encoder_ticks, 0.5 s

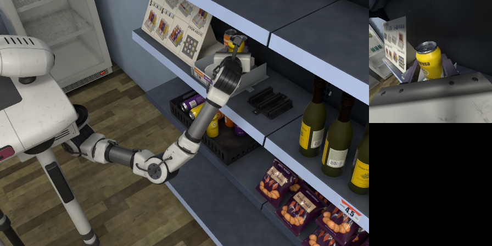R joints 66 87 -32 74 -65 77 -30, 789 -232 535, 70 69 -18, 70 -71 0, 52. Torso joints 499. Base. Camera 90 -1113 1259, 35 65 -68, 83 -55 -11
2794,3033,1680,2885,1305,2926,1709,52,499,0,0,2048

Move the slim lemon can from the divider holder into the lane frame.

2772,3036,1654,2898,1278,2878,1729,42,494,0,0,2048
